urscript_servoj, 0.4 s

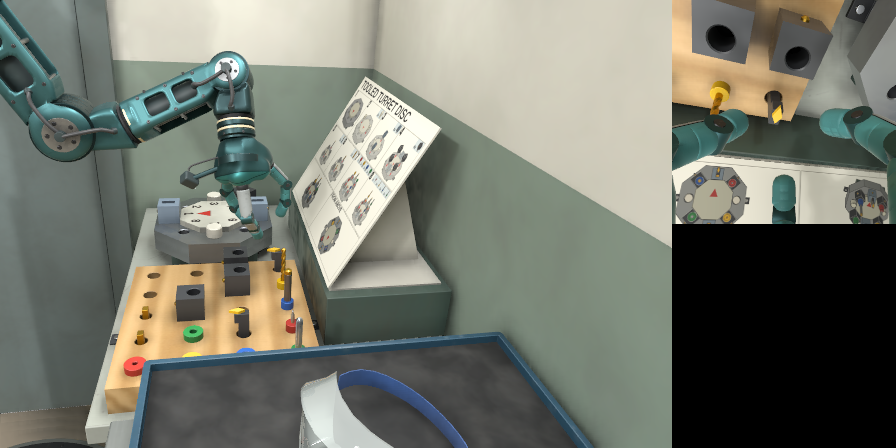R joints -14 22 93 -31 -110 -82, 530 78 1001, 22 21 -95, 1 98 22, 59, tips 0 -38 152, 33 19 153, -33 19 153. Torso joints 822. Base. Camera 636 -767 1387, 3 91 -42, 100 0 6
servoj([-0.2412, 0.3899, 1.6304, -0.5486, -1.9177, -1.4363])
rq_move(154)
set_thumb([0.000, -0.038, 0.152])
set_index([0.033, 0.019, 0.153])
set_middle([-0.033, 0.019, 0.153])
set_torso([0.822])
set_base([0.000, 0.000, 0.0000])

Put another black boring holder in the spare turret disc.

servoj([-0.1947, 0.3557, 1.4607, -0.7077, -1.7564, -1.7256])
set_thumb([0.000, -0.037, 0.153])
set_index([0.032, 0.019, 0.153])
set_middle([-0.032, 0.019, 0.153])
set_base([0.000, 0.000, 0.0001])
